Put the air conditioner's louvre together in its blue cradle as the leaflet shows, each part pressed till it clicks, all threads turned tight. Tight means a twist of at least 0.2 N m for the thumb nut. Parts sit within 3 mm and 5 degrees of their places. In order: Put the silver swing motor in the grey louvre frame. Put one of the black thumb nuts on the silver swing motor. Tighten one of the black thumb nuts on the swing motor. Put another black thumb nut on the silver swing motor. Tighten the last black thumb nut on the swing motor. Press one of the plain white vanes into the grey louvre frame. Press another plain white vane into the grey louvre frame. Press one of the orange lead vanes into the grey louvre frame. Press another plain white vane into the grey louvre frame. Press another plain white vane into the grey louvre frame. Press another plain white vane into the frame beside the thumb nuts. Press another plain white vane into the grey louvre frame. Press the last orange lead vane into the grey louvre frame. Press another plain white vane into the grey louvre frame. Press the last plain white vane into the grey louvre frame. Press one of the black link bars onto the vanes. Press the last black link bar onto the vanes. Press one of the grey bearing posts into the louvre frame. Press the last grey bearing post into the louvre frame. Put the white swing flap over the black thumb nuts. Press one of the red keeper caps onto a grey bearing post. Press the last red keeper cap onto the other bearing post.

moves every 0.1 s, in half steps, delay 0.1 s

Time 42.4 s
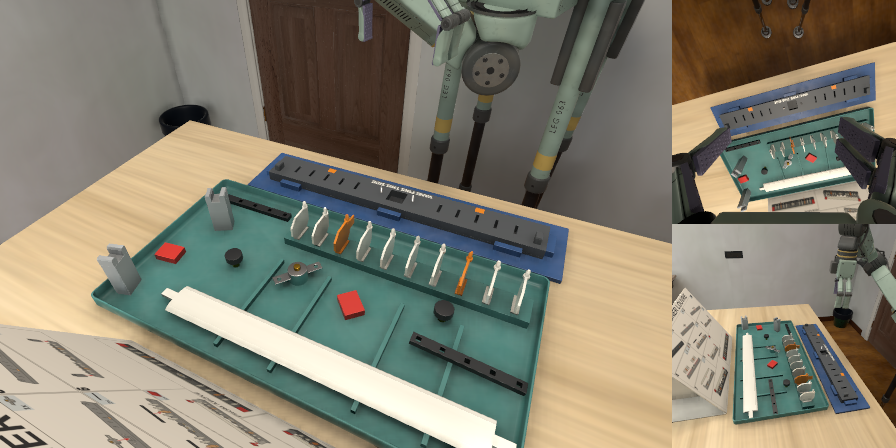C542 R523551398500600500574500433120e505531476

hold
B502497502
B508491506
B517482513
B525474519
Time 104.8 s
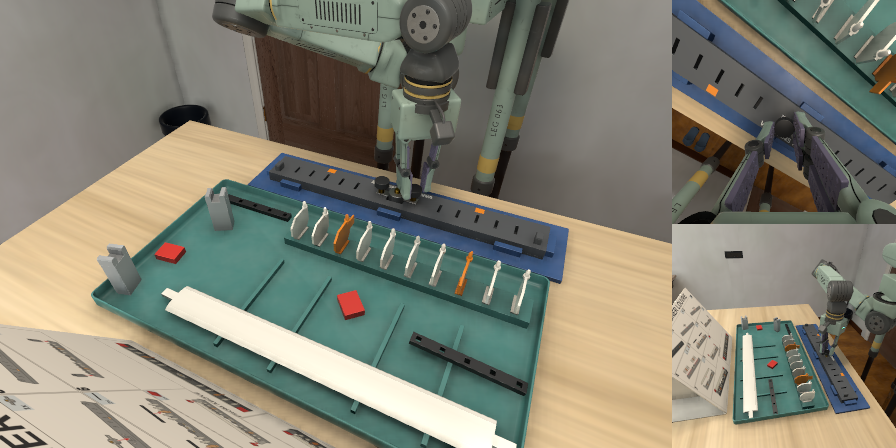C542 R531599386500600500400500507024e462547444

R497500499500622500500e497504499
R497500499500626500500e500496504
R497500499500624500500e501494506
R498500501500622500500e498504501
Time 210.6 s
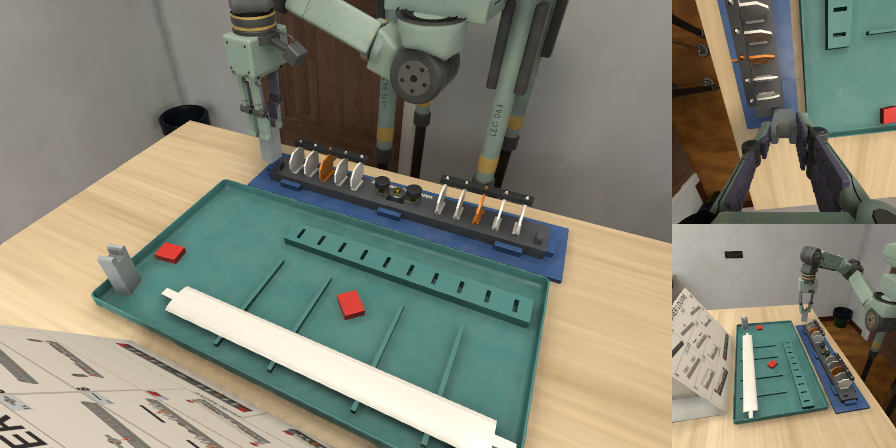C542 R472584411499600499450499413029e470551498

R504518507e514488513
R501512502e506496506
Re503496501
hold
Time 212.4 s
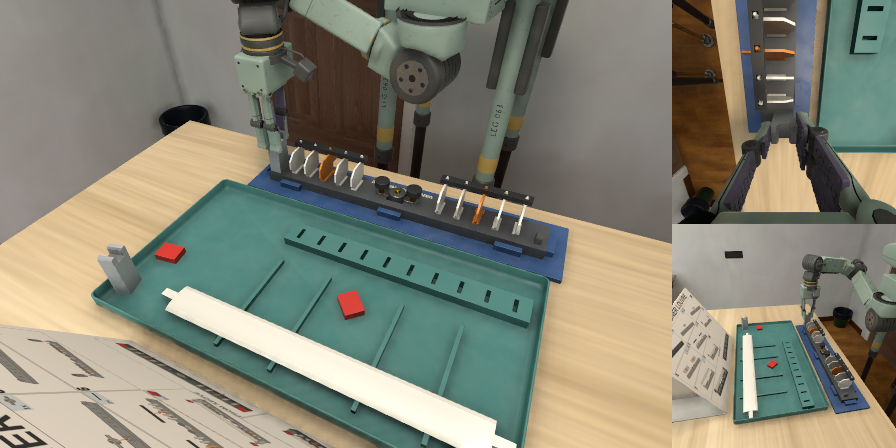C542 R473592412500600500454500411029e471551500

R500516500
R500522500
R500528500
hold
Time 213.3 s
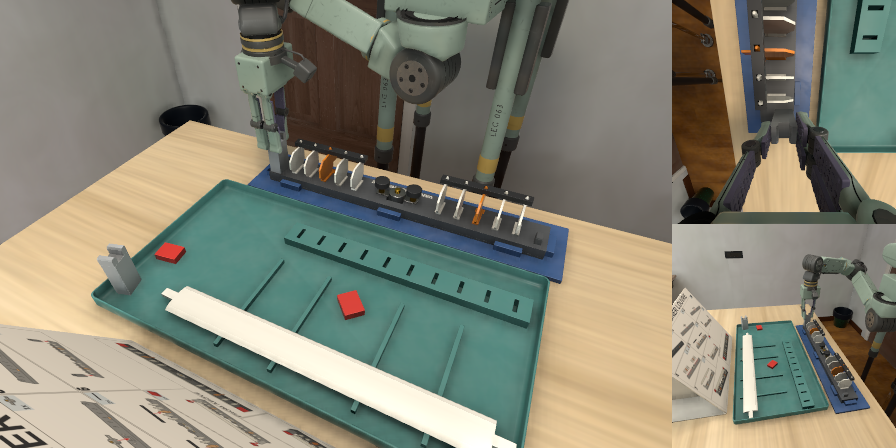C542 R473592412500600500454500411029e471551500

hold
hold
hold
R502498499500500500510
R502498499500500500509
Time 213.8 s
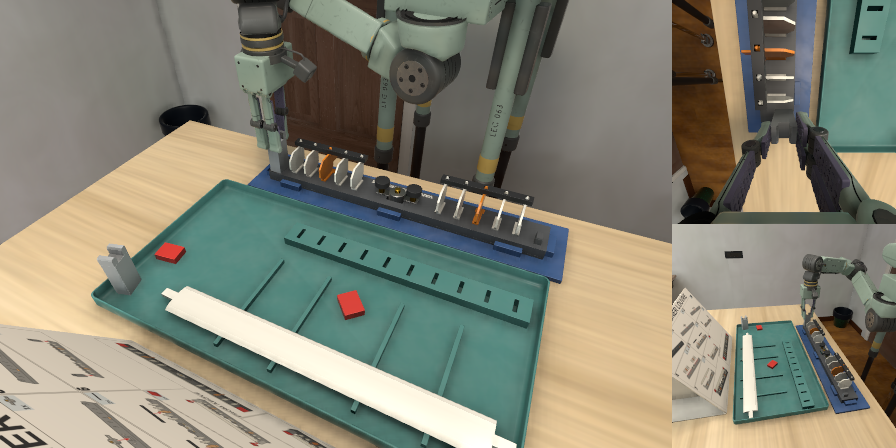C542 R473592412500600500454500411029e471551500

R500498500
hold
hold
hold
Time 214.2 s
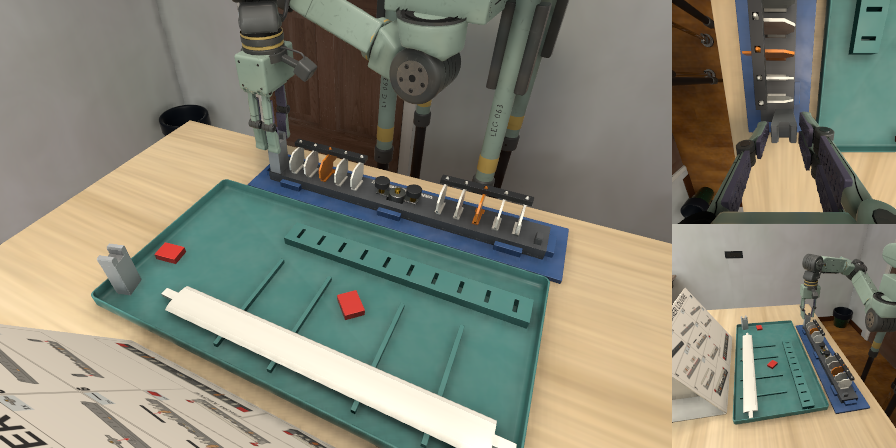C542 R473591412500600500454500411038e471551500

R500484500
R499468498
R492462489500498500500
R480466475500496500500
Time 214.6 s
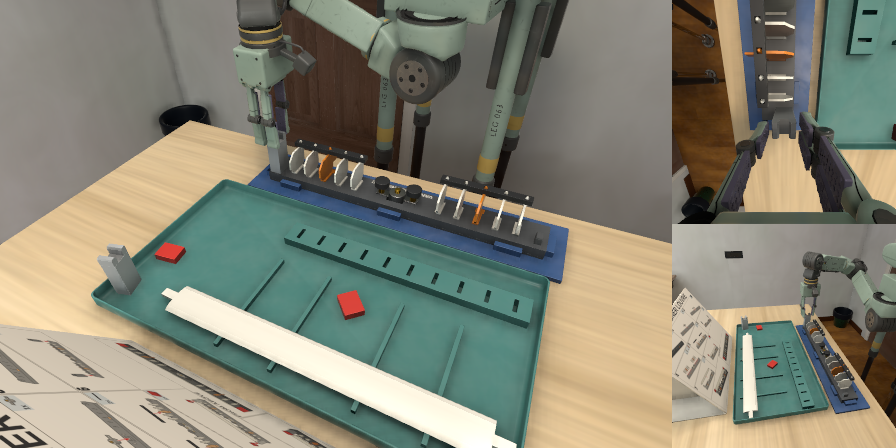C542 R473588412500600500454500411038e471550499

R461472448500494500500
R444480426500492500503
R432490412500490500500e470486410
R426494404500488500500
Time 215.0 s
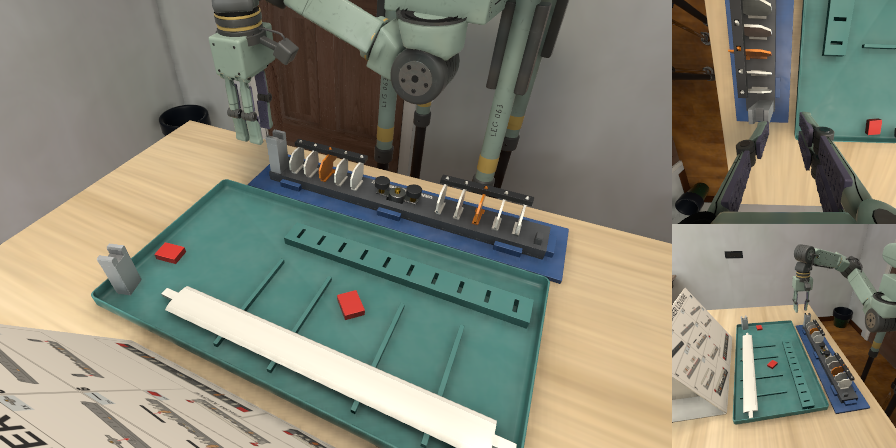C542 R463581400501600500459501409040e466546484

R426500404499488503500
R426504401499488503500
R424508400499488503500
R425512402499488503503
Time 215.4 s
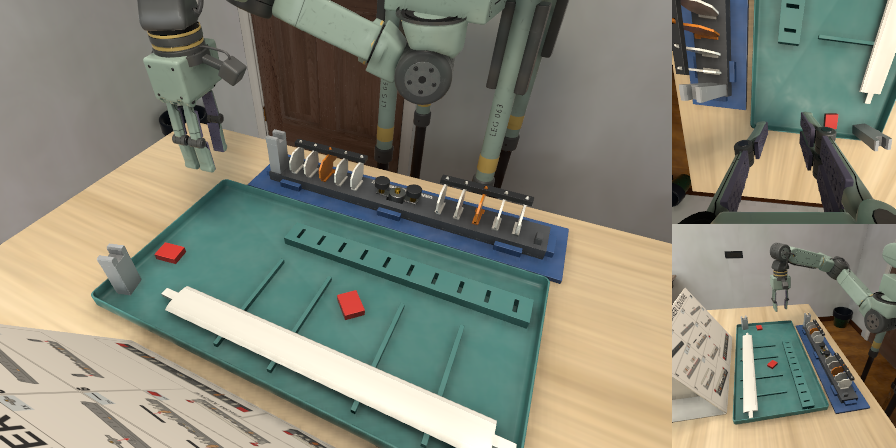C542 R448581379501600501467501406041e461547461

R426516404497490504500
R426518404497490504500
R427522406497488504500
R437528416499490503500
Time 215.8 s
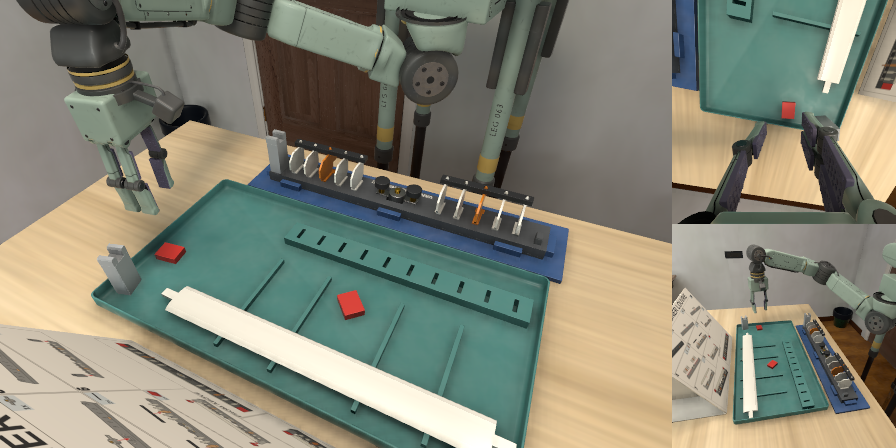C542 R432584359501600500475501403044e462550436

R453534439499492503500
R468534461
R483522482
R493508495
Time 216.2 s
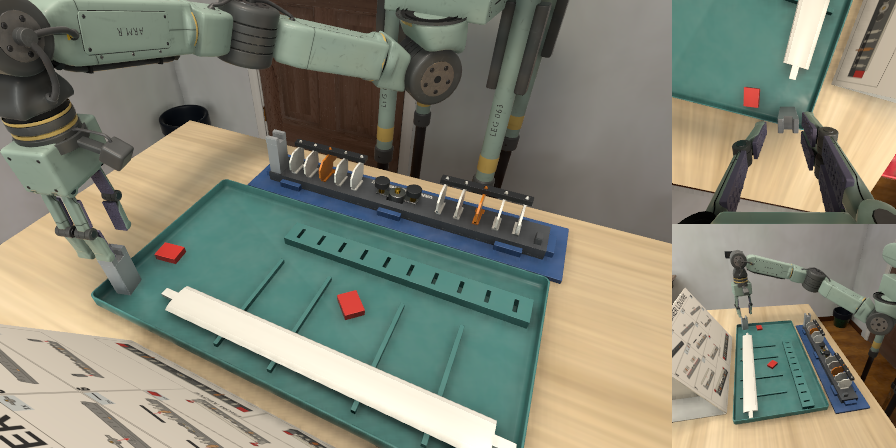C542 R424590348501600501479501402044e465553424

R499502498
hold
hold
hold
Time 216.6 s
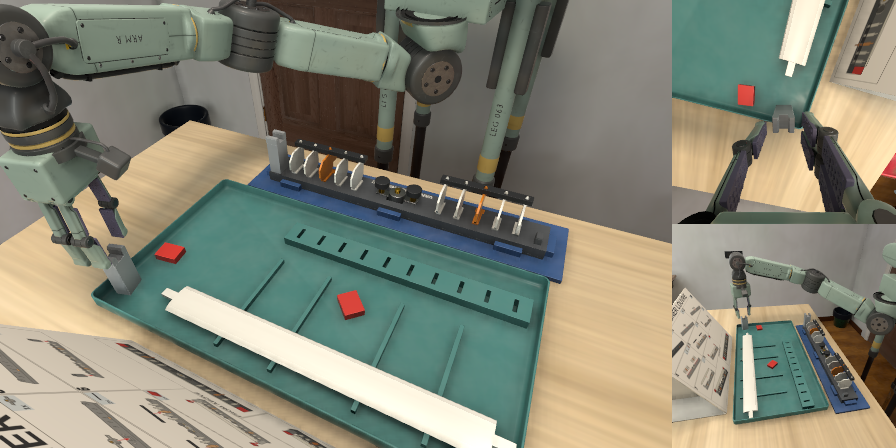C542 R423591347500600500479500402044e465554424

R502510499
R502520499
R502526499
R501524502500500500484
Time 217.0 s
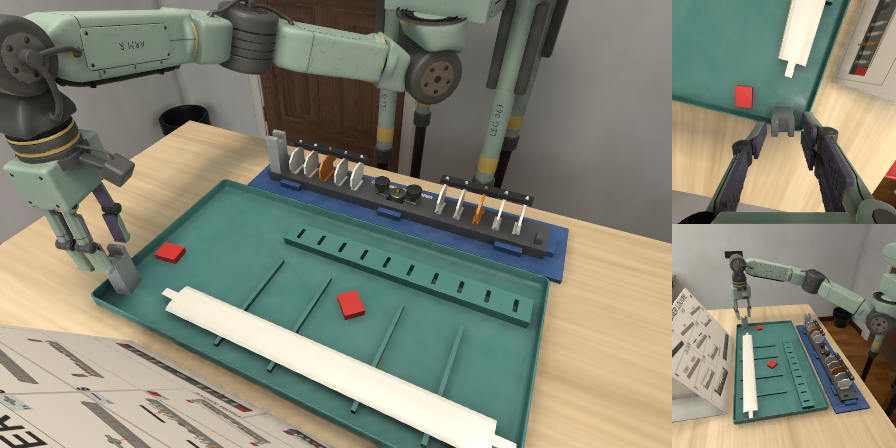C542 R424594347500600500479500402044e464556425

R500518500
R500512500
hold
hold
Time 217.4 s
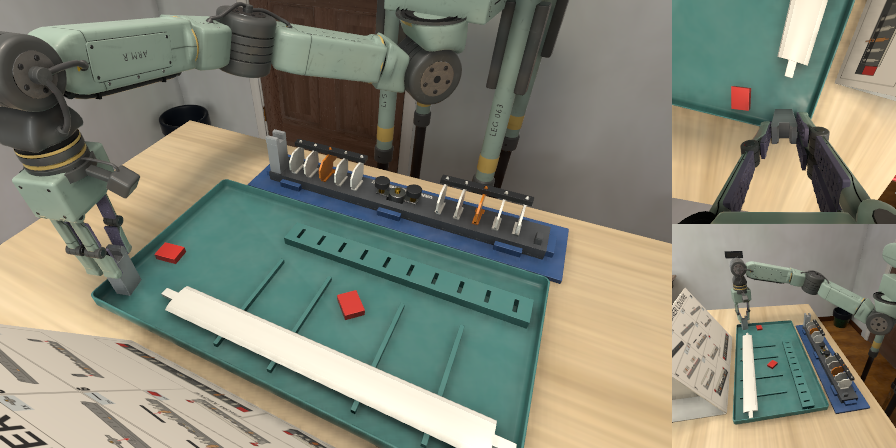C542 R424597347500600500479500402030e463557426

hold
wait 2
R514478501500500500490
R536454503500502500490
R569446506500504500490
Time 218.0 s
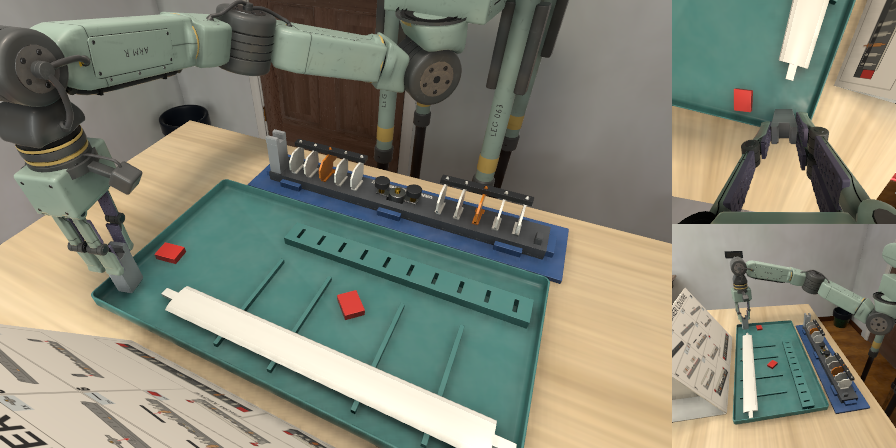C542 R427593347500600500479500402030e463554427

R598452509500504500500
R619462511500506500500
R627466512501506497500
R629472512501506497500
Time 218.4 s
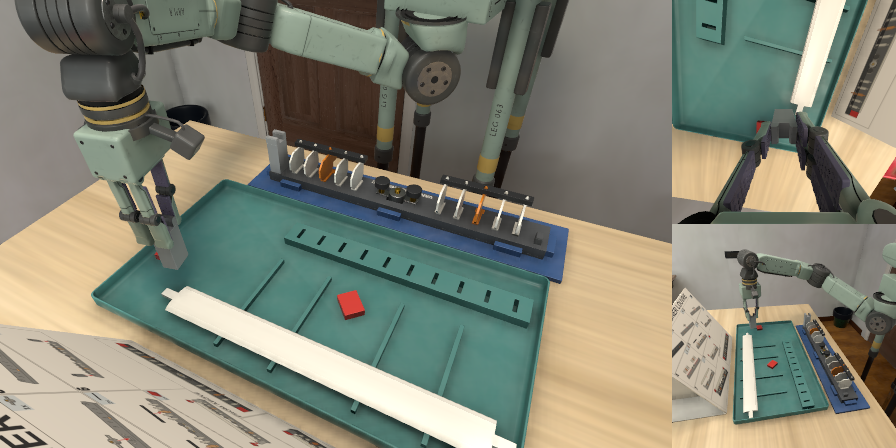C542 R447585349498600499476499403029e463549434

R632474513501508497500
R635478514501508497500
R634480512501506497500
R633482510501506497500e518466495
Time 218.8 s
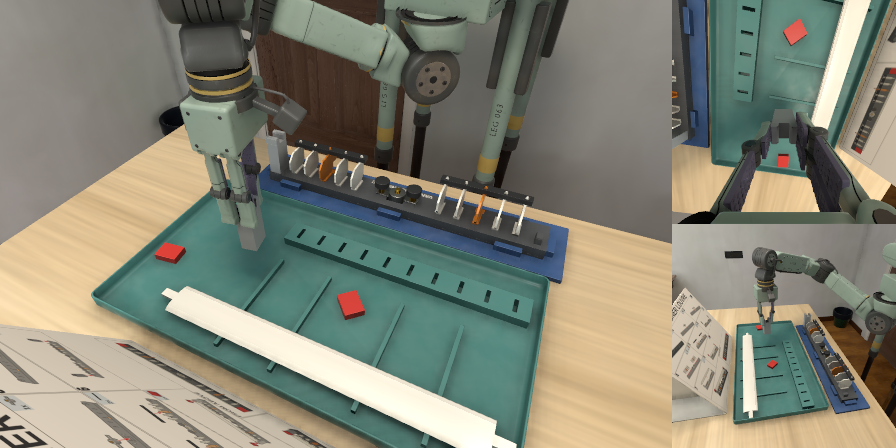C542 R475580352499600500471499404029e464544438

R633484510501508497500e519470485
R635486511501508497500e512494468
R633488510499506498500e514498458
R633490510500506500500e519494451
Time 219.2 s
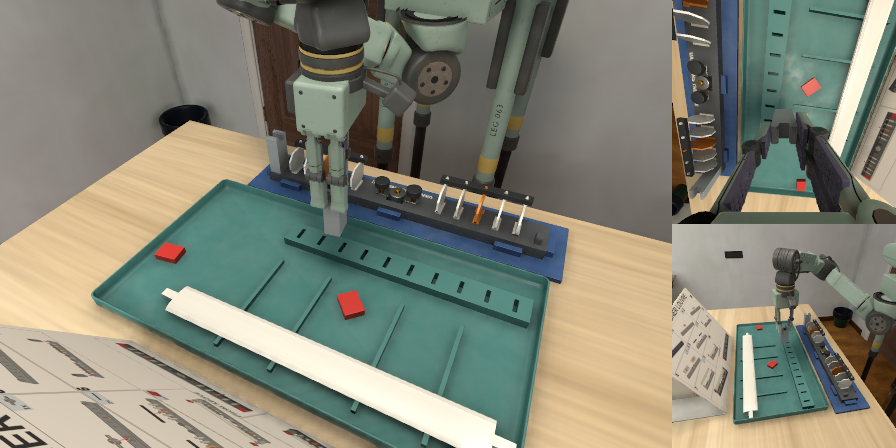C542 R506576354499600500466499406029e468539433

R633490510502508499500e523496442
R631494511501508497500e526502434
R633498510501506497500e531506427
R634500509499506498500e541494428
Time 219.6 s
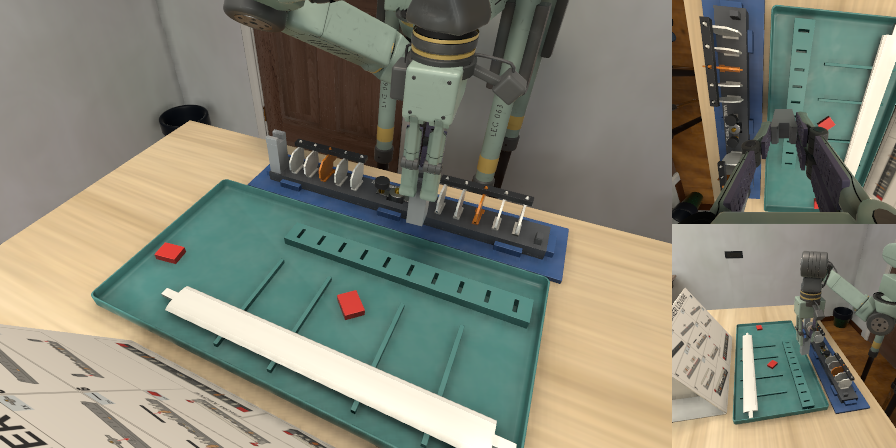C542 R534575357499600500461500408029e474538420

R630504510499506498500e548502420
R631508511499506498500e555502421
R628514511501506497500e562516412
R607522509502506499500e557514429
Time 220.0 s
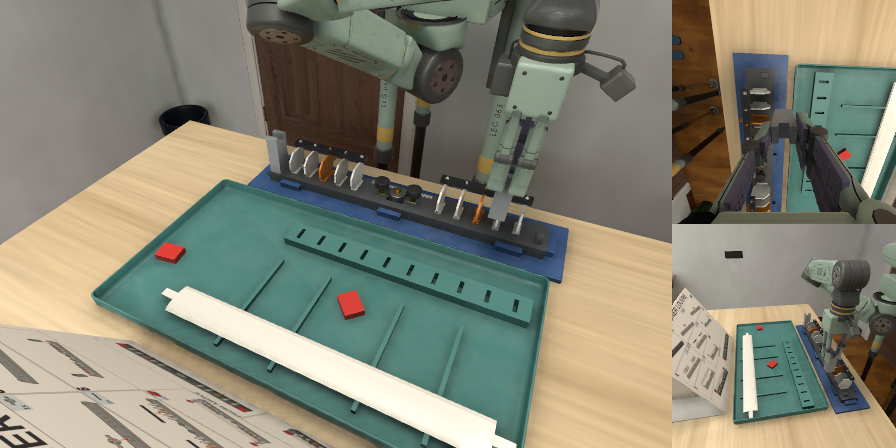C542 R561577359499600500457500410029e486539403

R585530506499506498500e545508449
R550536505
R522538502
R504532500
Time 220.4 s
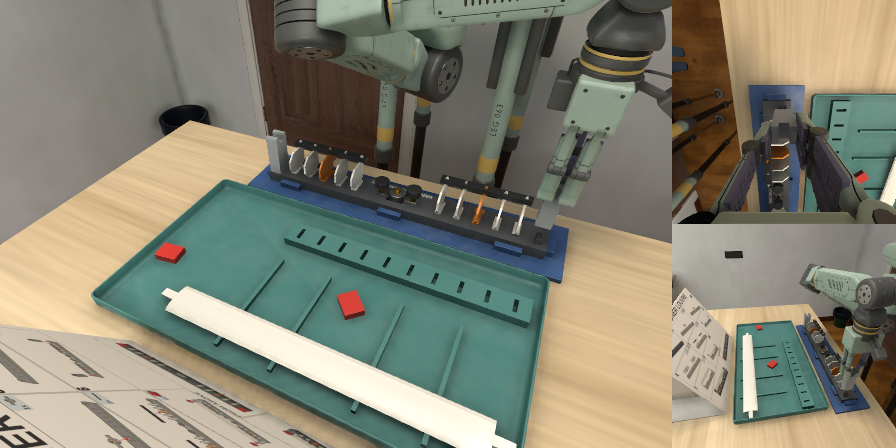C542 R573584361500600500454499411029e492540395

R499524498
R500512500
hold
hold
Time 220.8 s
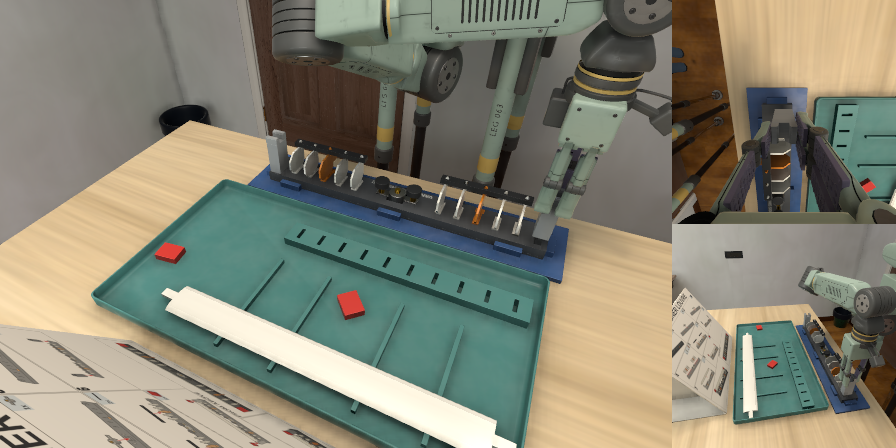C542 R573587361500600500454500411029e491542395

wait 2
R500502500
R500508500
R501512502
R498512501
R498512501
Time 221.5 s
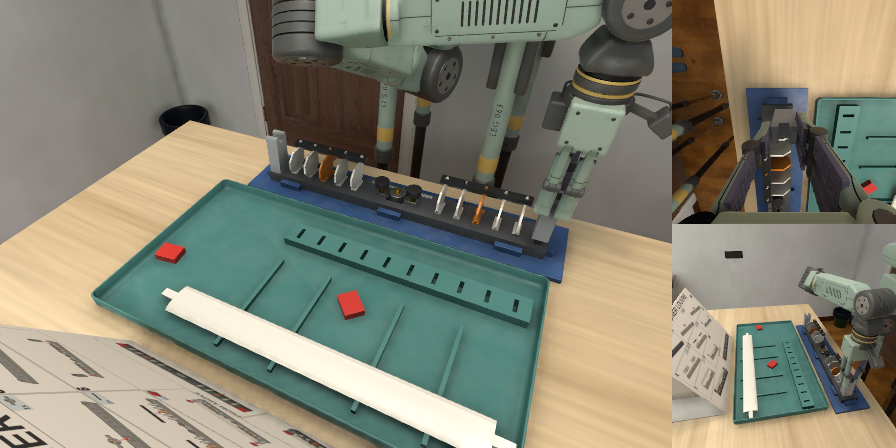C542 R574589361500600500454500411029e491542395

R500512500
R500512500
R500510500
R500506500
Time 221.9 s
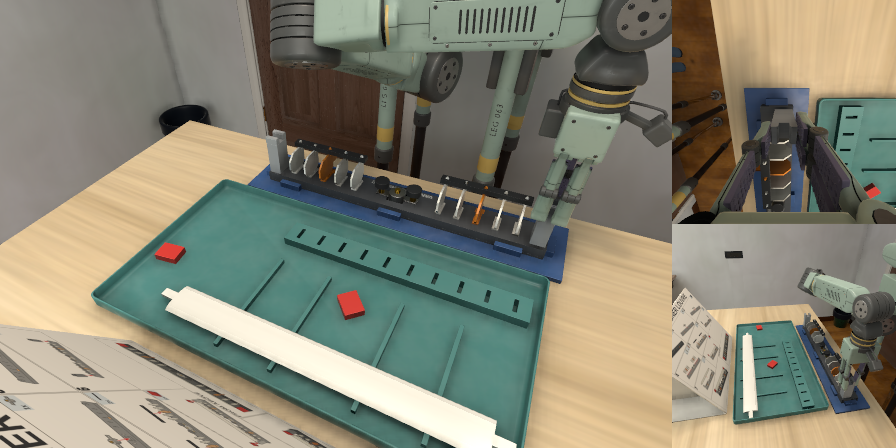C542 R573591361500600500454500411029e491543395

hold
hold
R500512500
R500518500
R500524500
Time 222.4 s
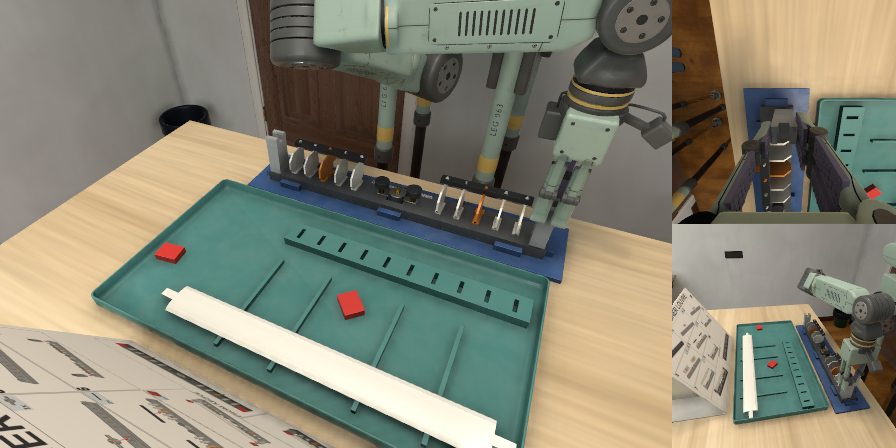C542 R573592361500600499454499411029e490543395

R500530500
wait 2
R499518498
R498508501
R498504501
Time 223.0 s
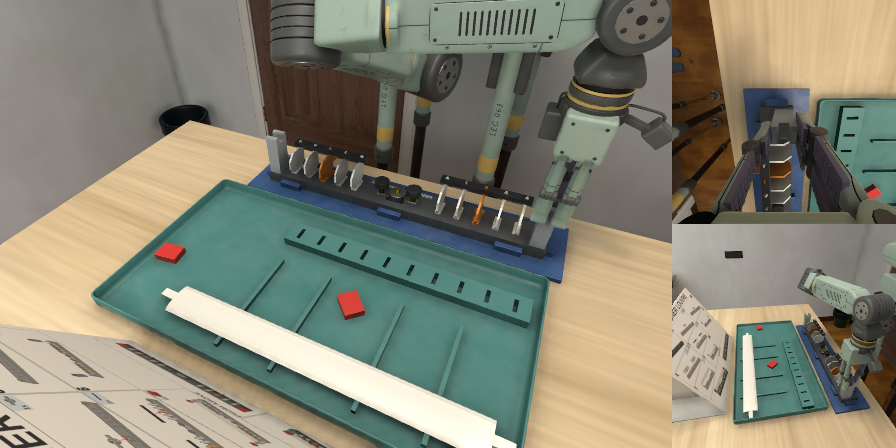C542 R574592361500600499454499411029e491543395

R500500500
R500498500
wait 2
R500498500500500500510
R500498500500500500509
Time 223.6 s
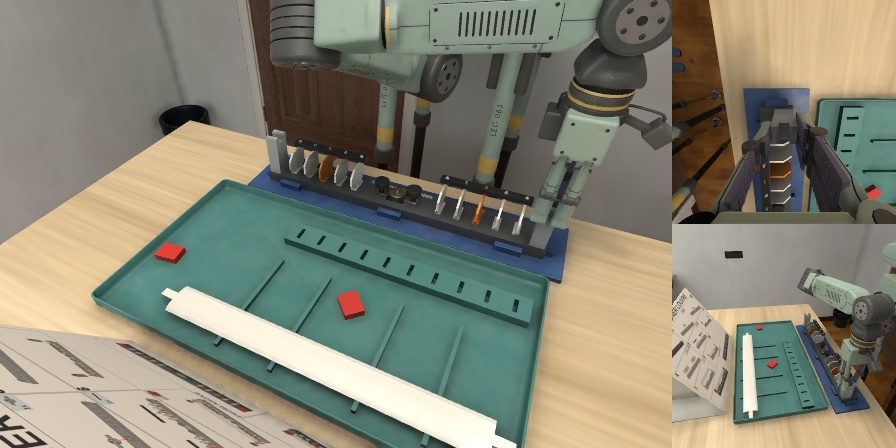C542 R574592361500600499454499411029e491543395

hold
hold
hold
hold
R496474497
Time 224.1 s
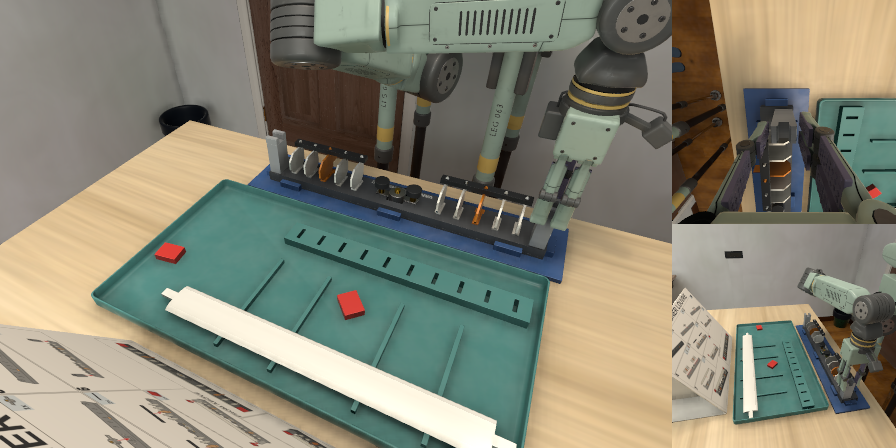C542 R574591361500600499454499411038e491543395

R488448495
R466444484500500500503
R442462468500500500505
R413482452
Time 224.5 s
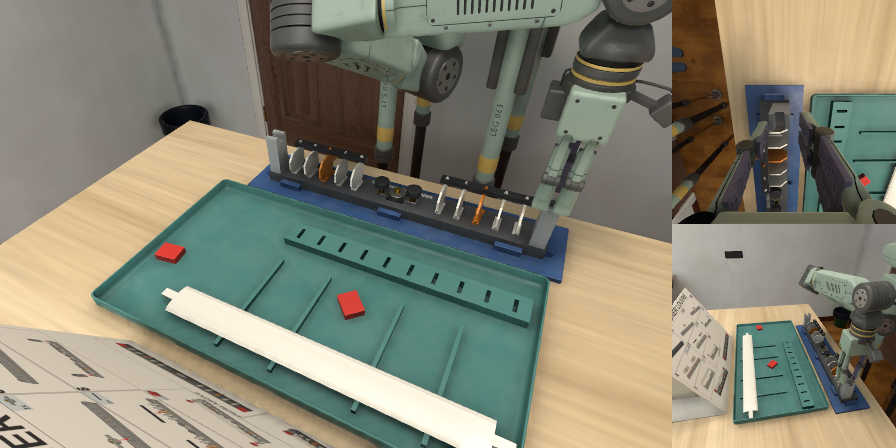C542 R571583359500600499454499411038e490541397

R395498443501500502505
R388510440
R385520437500500500503
R385528439
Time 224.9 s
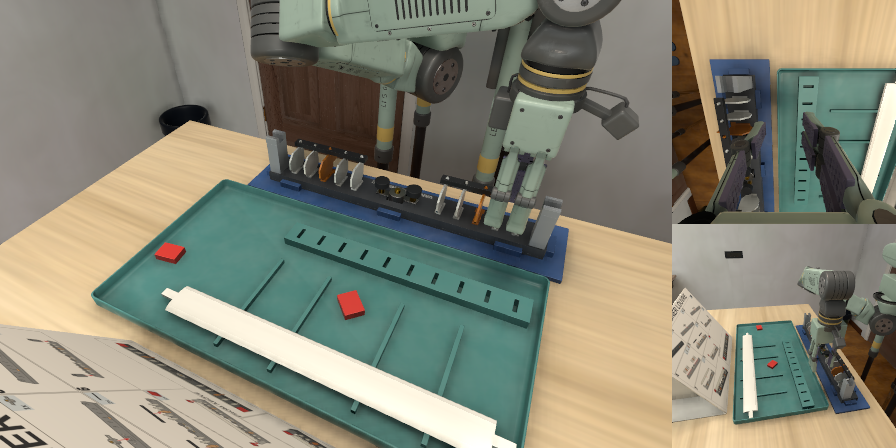C542 R547582346500600500454500411047e480547403

R385532437498500501504
R386538436499500503500
R385540437499500503504
R387544438e488522504
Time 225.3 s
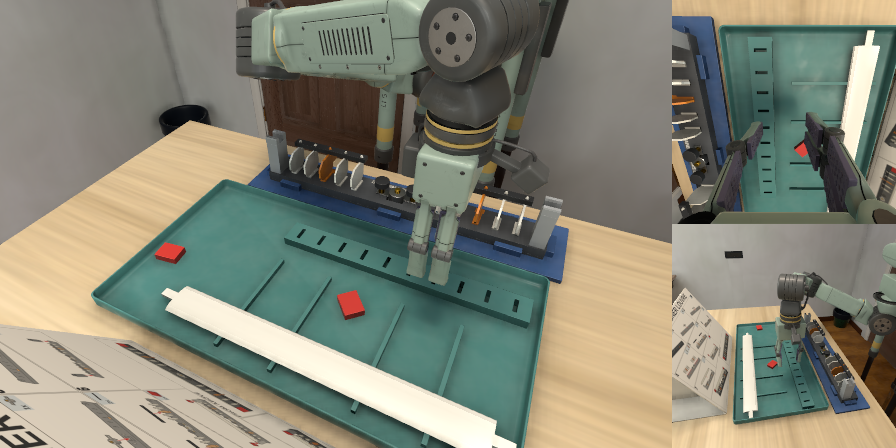C542 R525588335501600500454500411053e475553406

R387544438e496504502
R390546439e500508496
R400544445498500501503
R428544459
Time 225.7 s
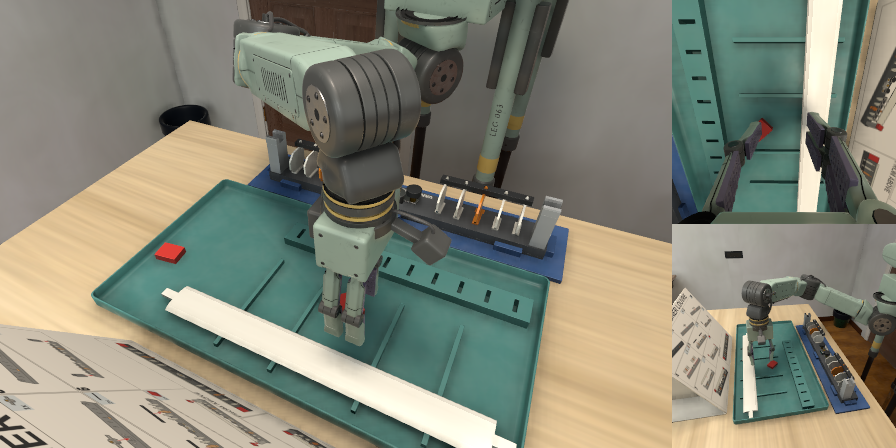C542 R499598321500600500454501411058e474557405

R454540473
R481524485
hold
R502500499
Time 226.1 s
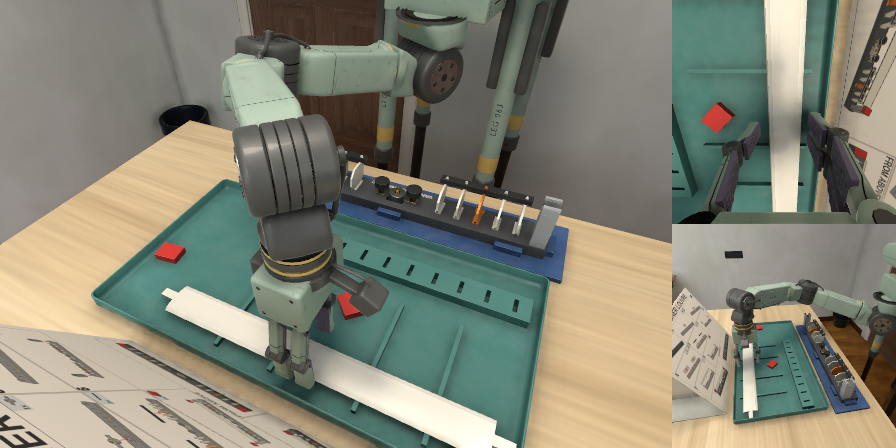C542 R491605316501600500455500411060e474560403

hold
hold
R500516500
R500530500500500500483
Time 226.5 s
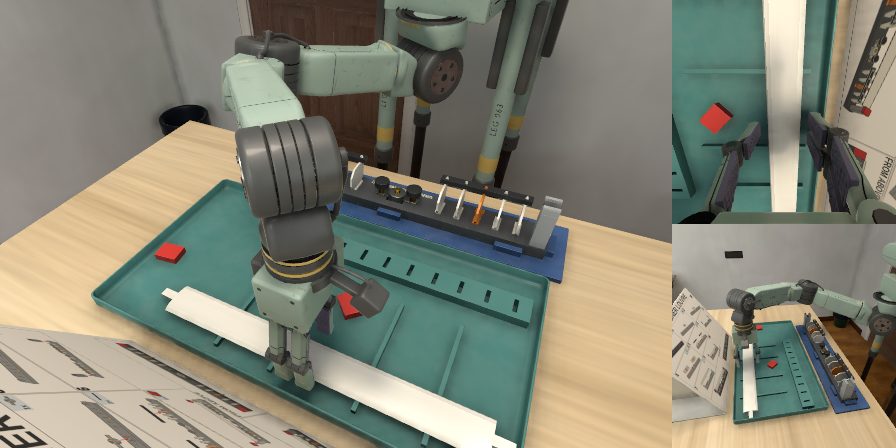C542 R491605316500600500454500411060e474560403

R500528500
hold
hold
hold
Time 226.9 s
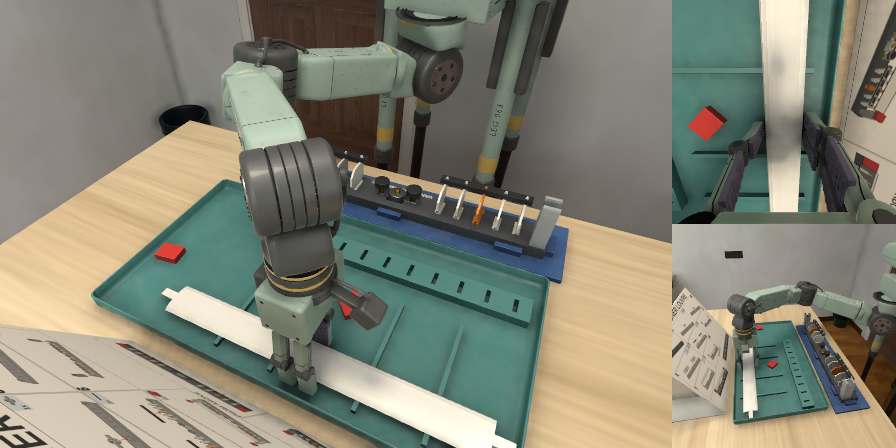C542 R491609316500600500454500411044e473562404

hold
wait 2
R502486504500500500492
R504472512
R515462533
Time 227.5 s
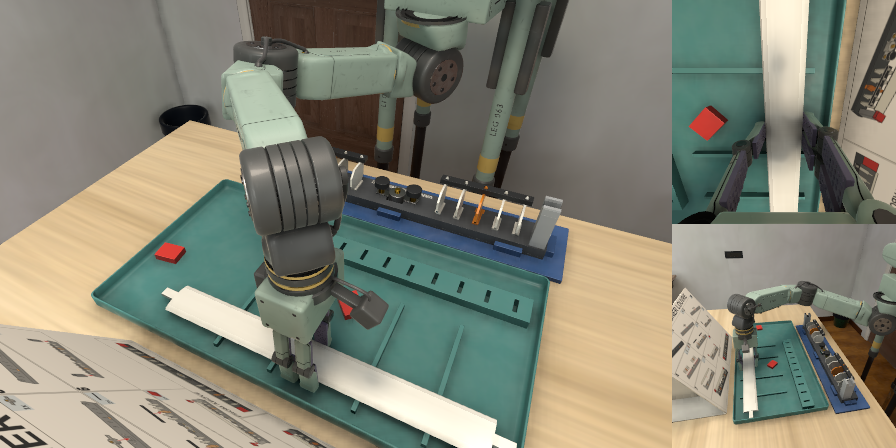C542 R491607316500600500454500411044e473561404

R527458558
R539452586
R547452604
R553454615
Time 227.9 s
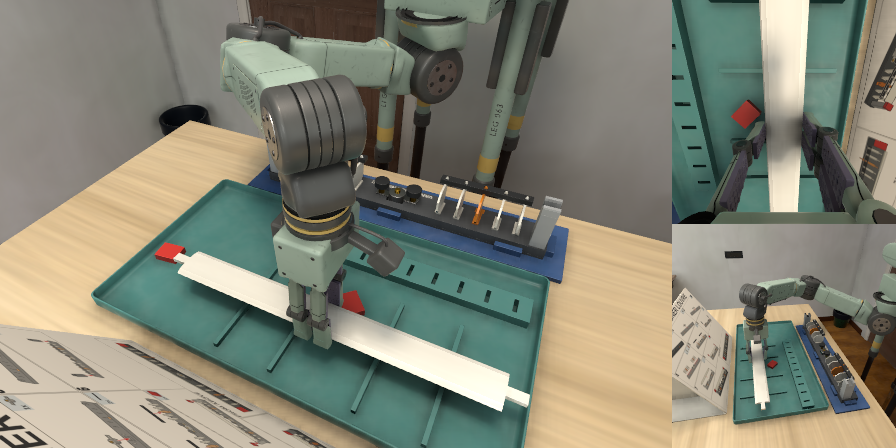C542 R496600327500600499454499411044e469557412

R554454618
R554456617
R553458615
R554462618
